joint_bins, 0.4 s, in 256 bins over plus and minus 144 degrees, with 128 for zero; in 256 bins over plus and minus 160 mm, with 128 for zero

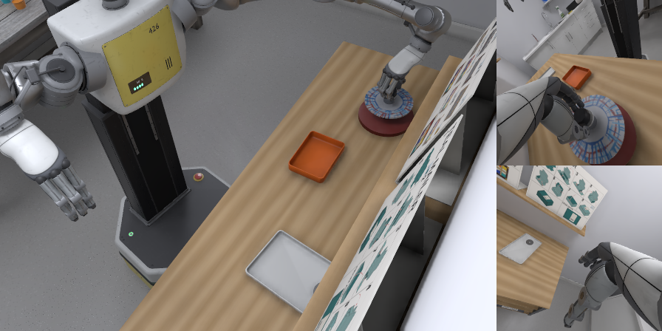R joints 58 117 -28 110 -71 76 -157, 442 -408 497, 0 0 -100, 100 0 0, 104, tips 9 -10 133, 25 112 135, 7 113 135, -11 113 131. L joints 48 71 -42 65 118 -96 -100, 578 544 126, 1 0 -100, 21 98 0, 39, tips 14 -23 134, 25 -79 136, 7 -78 136, -11 -79 132. Torso joints 730. Base. Camera 1070 -522 1187, -46 41 -78, 73 68 -7

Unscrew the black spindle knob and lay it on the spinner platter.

128 128 128 128 128 128 128 255 128 128 128 128 128 128 128 128 128 128 128 128 127 129 129 129 129 130 131 69 129 124 128 128 133 128 128 132 128 128 132 128 128 128 128 128
